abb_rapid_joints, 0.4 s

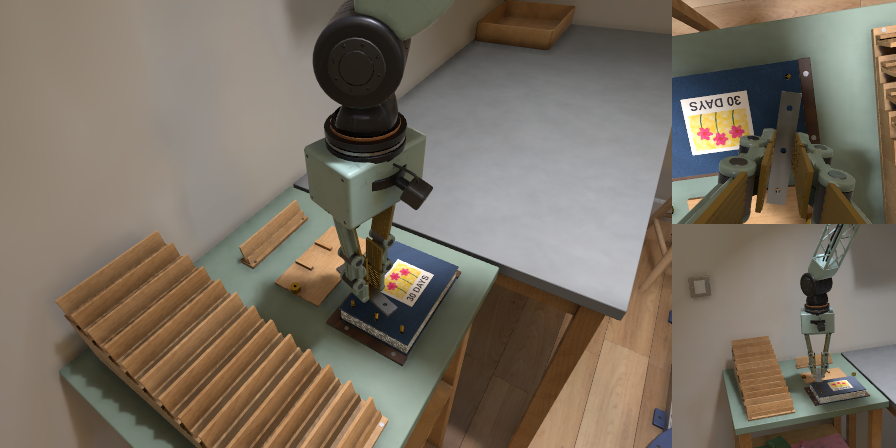R joints -12 47 98 -1 33 39, 828 163 97, 2 -1 -100, 44 90 0, 19. Torso joints 163. Base. Camera 664 544 574, 36 -66 -66, -90 -42 -7
MoveAbsJ [-11.8,47.3,98.5,-1.2,33.4,39.2], vmax, fine, tool0;
g_MoveTo 18.7;
Set_torso [163.0];
Set_base [0.0,0.0,0.0];

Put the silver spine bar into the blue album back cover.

MoveAbsJ [-13.3,47.3,100.9,-0.4,31.9,24.4], vmax, fine, tool0;
g_MoveTo 0.0;
Set_base [-0.2,0.0,0.0];
